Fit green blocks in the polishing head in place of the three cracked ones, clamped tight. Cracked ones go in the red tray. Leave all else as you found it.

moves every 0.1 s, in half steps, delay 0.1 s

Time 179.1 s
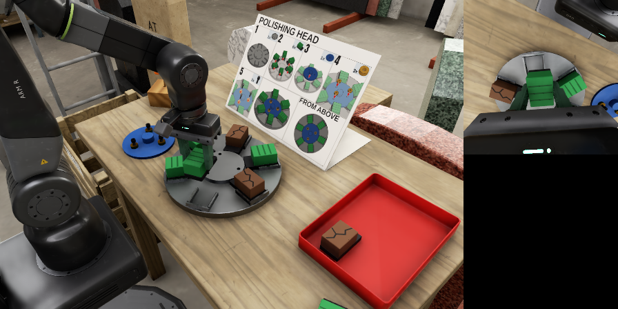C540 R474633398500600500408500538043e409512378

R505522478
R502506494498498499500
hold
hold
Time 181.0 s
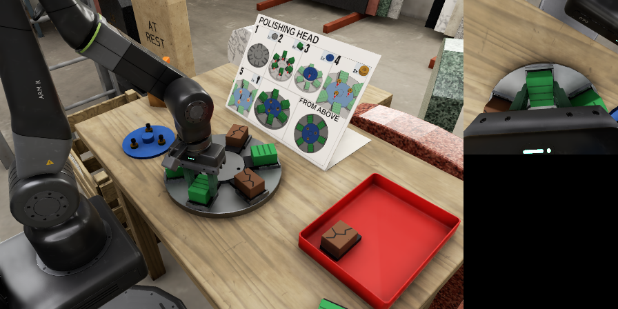C540 R475648395500600501407500536044e422514384

hold
R498500499497500500520
hold
hold
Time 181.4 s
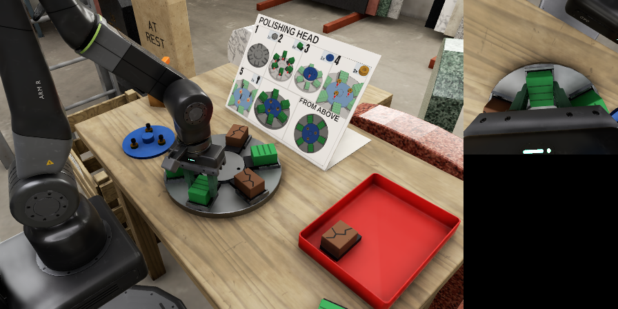C540 R475648394501600501407501536043e422514384

hold
R500500500499500502500
hold
R500492500
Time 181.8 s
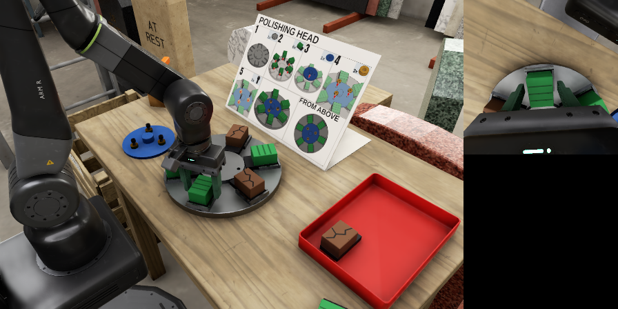C540 R475648394500600500407500536063e423514385

R500476500
R500454500500498500500
R503436500500494500500
R518438504500480500505
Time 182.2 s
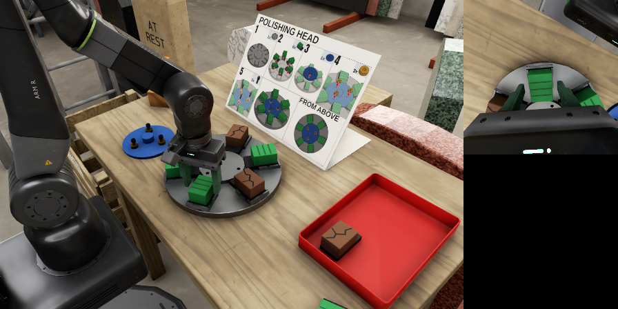C540 R475643394500600500407500536063e418513382

R541460507500456500500
R559482509500436500500
R568496511500422500500
R572502512500416500500
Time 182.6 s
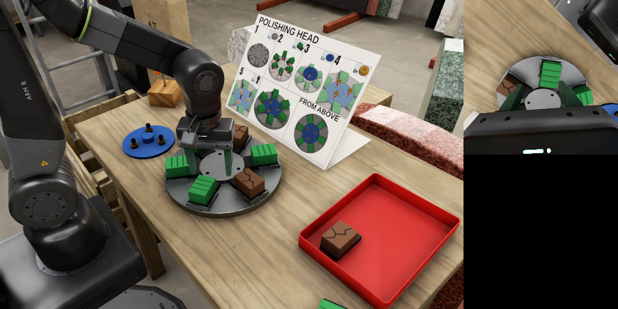C540 R483634396500600500400500507068e416513381

R572504512500416500500
R564502510500428500500
R545502508501448498500
R525500504501470498500
